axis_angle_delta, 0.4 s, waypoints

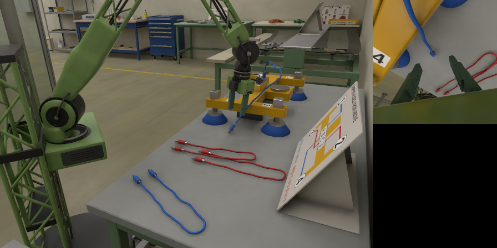R 708 -216 101, -9 4 -99, 13 -99 -6, 64. Base. Camera 107 -1152 533, 34 85 -40, 92 -39 -4

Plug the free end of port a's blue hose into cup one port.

position: -1.0 0.7 -3.0; rotation: 0.09 -0.93 -0.36 5.8; gripper: 3.2
base: 0.0 0.0 0.0
